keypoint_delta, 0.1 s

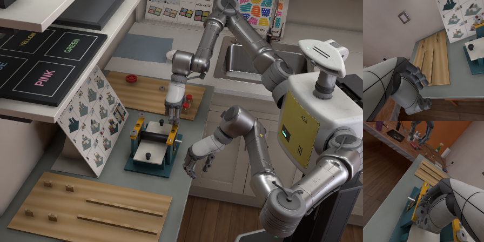R 42 1090 1463, 0 100 0, -29 0 -96, 20, tips 15 31 134, 26 68 135, 7 66 135, -11 47 60. L 119 1052 1136, 0 100 1, 96 0 29, 30, tips 15 -28 134, 25 -74 135, 7 -73 135, -11 -74 131. Base. Camera 1235, 4 60 80, 100 -6 0

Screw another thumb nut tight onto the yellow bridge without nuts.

R501499500493500497508500503t500501500i500501500m500501500r500500500 L500500500496500498505500501t500500500i499499500m500501500r500500500 B500500500
